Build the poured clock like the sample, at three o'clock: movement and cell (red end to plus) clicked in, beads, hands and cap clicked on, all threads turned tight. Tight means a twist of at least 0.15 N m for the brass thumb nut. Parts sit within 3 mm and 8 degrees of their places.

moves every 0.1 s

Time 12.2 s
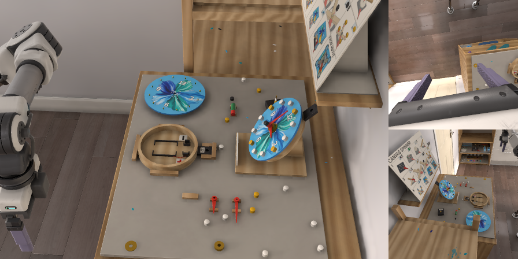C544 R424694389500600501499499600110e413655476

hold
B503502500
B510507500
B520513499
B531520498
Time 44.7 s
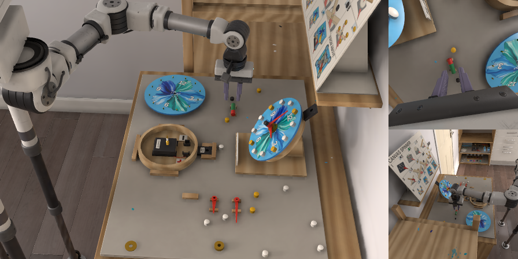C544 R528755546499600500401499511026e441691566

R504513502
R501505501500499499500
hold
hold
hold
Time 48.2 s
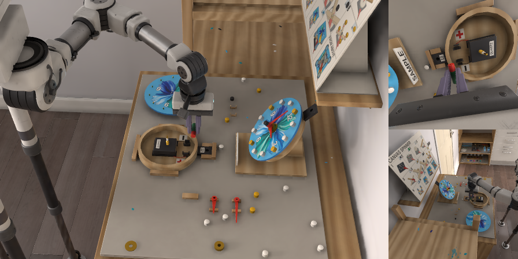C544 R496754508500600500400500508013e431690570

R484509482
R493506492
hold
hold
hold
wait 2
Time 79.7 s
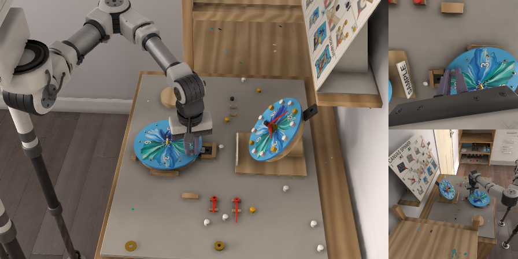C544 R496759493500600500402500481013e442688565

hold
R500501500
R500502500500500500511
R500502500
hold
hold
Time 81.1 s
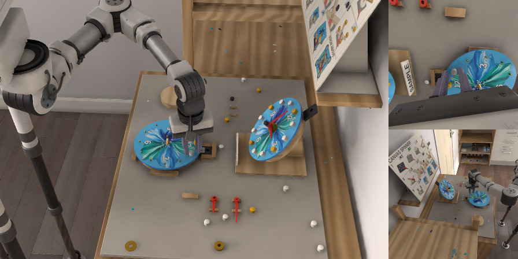C544 R497756491500600500403500475024e445687564

R519493457500469500500
R521497452500464500500
R522499449499462500500
R522500448499461500500
R522501447499461500500
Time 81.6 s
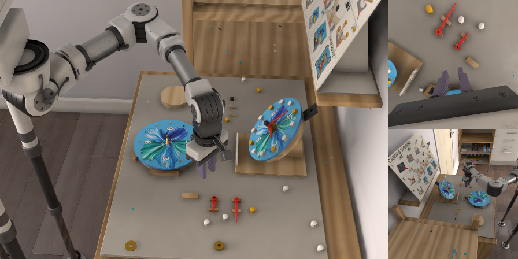C544 R507754467500600500435500424024e466686546

R522502448500461500500
R521507452500463500500e530508456
R519511457500467499500
R513515470499477499500
R507514483499487499500
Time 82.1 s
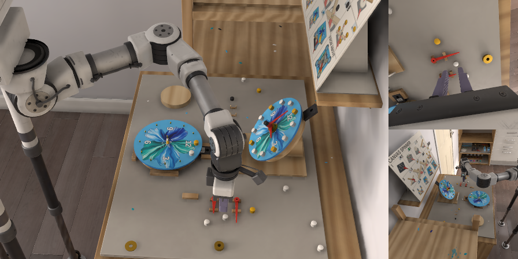C544 R517758444500600500488500401024e480689526

R503510495
R501504499
R500500500500500500500
hold
hold
hold
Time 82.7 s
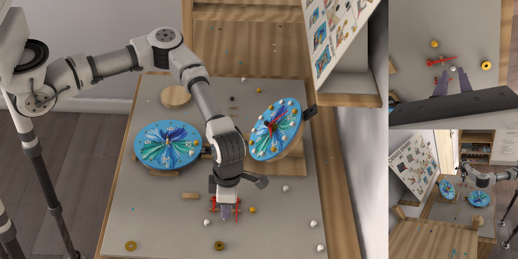C544 R518760443500600500492500400024e481690524

R500507501
R499514501
R499516500
R500513499
R500509500
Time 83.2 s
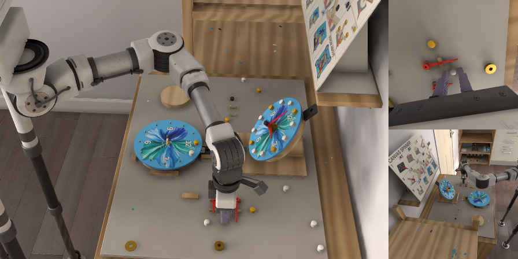C544 R518766443500600500492500400024e481693524

R500506500
hold
R500501500
hold
R500500500500500500476
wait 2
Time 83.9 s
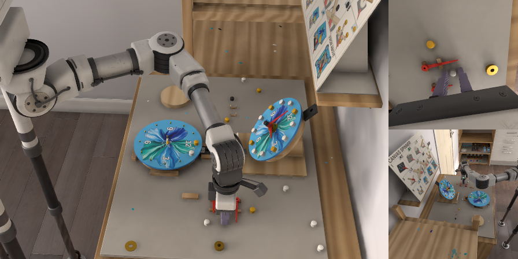C544 R518767443500600500492500400024e481693524

hold
hold
hold
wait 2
R499489501
R497478504
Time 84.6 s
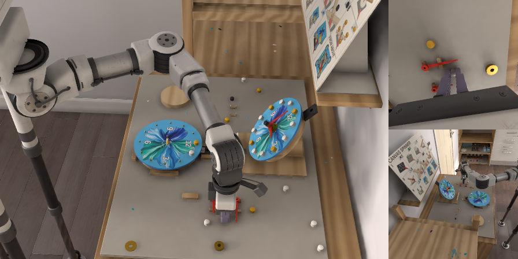C544 R518766443500600500492500400013e481693524

R491469513
R484469523
R478475533
R473484540
R470492544
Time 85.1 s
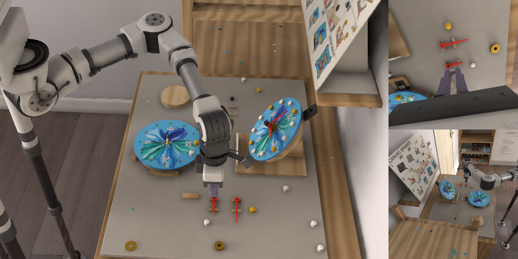C544 R509753456501600500492500400013e472685538

R468497546
R468501546
R469502545
R471504543e458502535
R474505539e459503531
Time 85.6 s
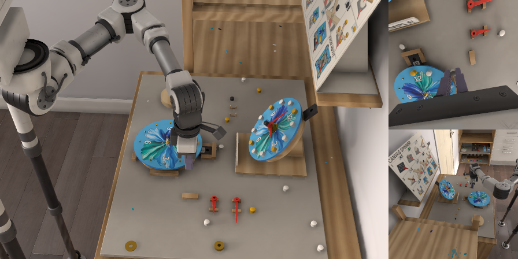C544 R493753478500600499492499400013e452683558

R481508528e470504521
R489509515e485502509
R496508505e496502502
Re499501501
hold
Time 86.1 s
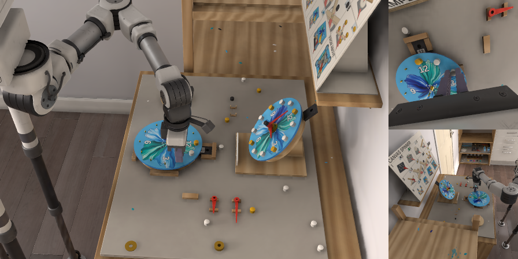C544 R487756486500600500492500400013e444685564

hold
R500500500
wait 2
R500501501
R501503501
R501505501
R500506500
